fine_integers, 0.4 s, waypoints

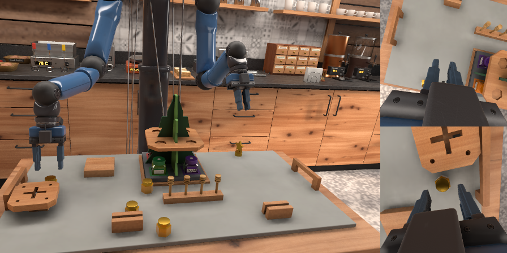R 627 -400 90, 25 1 -97, 3 -100 0, 54. L 537 262 261, 52 5 -85, 6 -100 -2, 20. Base. Camera 1496 -185 541, -91 24 -34, 22 97 8
62681,-40002,8988,-31130,-441,-3911,5440,53692,26169,26127,-29852,-746,-8405,1973,0,0,0

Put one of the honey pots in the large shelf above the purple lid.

64034,-39821,4183,-31114,-571,-3896,5440,53681,26175,26130,-29852,-746,-8407,1973,-4,4,0
